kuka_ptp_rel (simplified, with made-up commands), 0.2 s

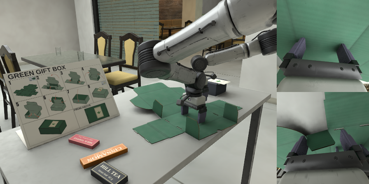R joints 63 11 -90 64 67 -74 -38, 577 -35 55, 2 1 -100, -100 -8 -2, 94. L joints 63 23 -103 88 64 -68 -13, 469 77 15, 0 0 -100, 100 7 0, 94. Torso joints 415. Base. Camera -226 707 458, 84 -43 -33, -46 -89 -3

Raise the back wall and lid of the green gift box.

R: PTP_REL {A1 0.54, A2 2.28, A3 0.13, A4 6.11, A5 -0.46, A6 -1.86, A7 3.49}
